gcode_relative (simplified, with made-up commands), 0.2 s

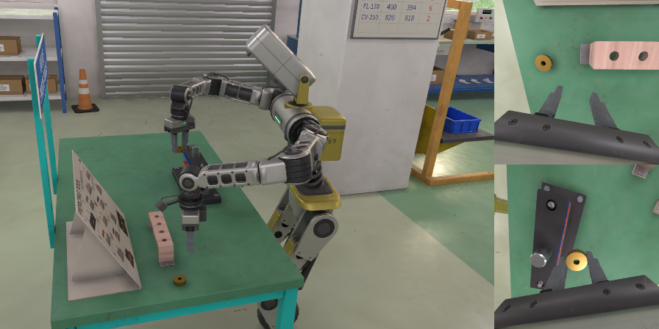R 467 -63 184, 1 0 -100, 80 60 0, 35. L 455 426 82, 0 0 -100, -6 -100 0, 52. Base. Camera 535 1621 861, -18 -90 -40, -98 17 6

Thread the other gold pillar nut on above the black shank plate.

T1 G91 G1 X-12.6 Y-32.7 Z10.8 A-0.1 B-0.2 C14.5 S0.3
T2 G91 G1 X17.6 Y41.9 Z-14.6 A0.3 B0.0 C6.3 S51.6
